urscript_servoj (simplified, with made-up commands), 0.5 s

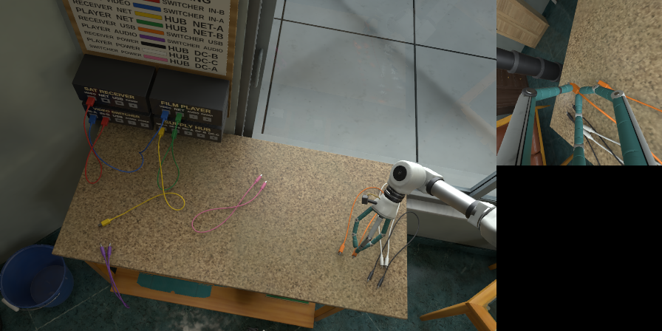R joints 84 25 -122 61 -44 83 -134, 461 -62 103, -60 27 -75, 69 -31 -66, 12, tips 0 -22 199, 8 3 199, -7 3 199. Torso joints 449. Base. Camera 45 369 1419, 45 -3 -89, 11 -99 8
servoj([1.4610, 0.4361, -2.1213, 1.0702, -0.7609, 1.4454, -2.3327])
rq_move(237)
set_thumb([0.000, -0.022, 0.199])
set_index([0.008, 0.003, 0.199])
set_middle([-0.007, 0.003, 0.199])
set_torso([0.449])
set_base([0.000, 0.000, 0.0000])

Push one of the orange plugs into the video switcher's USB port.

servoj([1.6236, 0.6382, -2.0673, 1.5244, -0.7236, 1.2474, -1.9228])
rq_move(242)
set_index([-0.005, 0.002, 0.195])
set_middle([0.005, 0.001, 0.195])
set_base([0.000, 0.000, -0.0001])
